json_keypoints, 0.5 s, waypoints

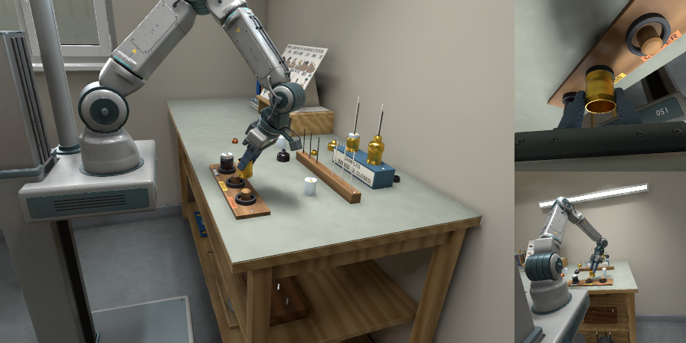R 420 -81 88, -36 35 -86, -70 -72 0, 41. Base. Camera 215 -931 432, 25 89 -39, 97 -26 2
{"arm": {"points": [463.2, -123.5, 191.8, 441.1, -59.4, 88.3, 398.9, -102.7, 88.1]}, "base": [0.0, 0.0, 0.000]}

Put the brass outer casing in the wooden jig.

{"arm": {"points": [439.1, -99.2, 176.4, 413.6, -38.7, 72.8, 378.3, -74.9, 72.7]}}
